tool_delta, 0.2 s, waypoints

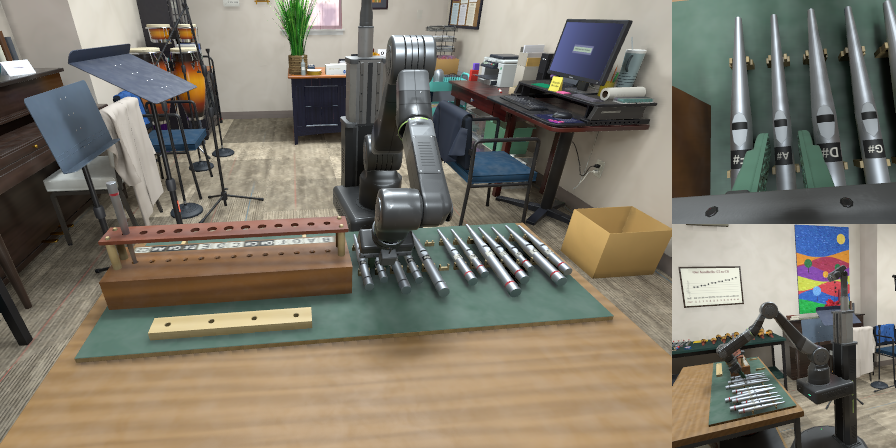R 98 508 738, -5 87 50, 99 0 10, 25. Base. Camera 541, 0 48 88, 100 0 0

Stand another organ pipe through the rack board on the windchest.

R500500500500500500483 B500500500
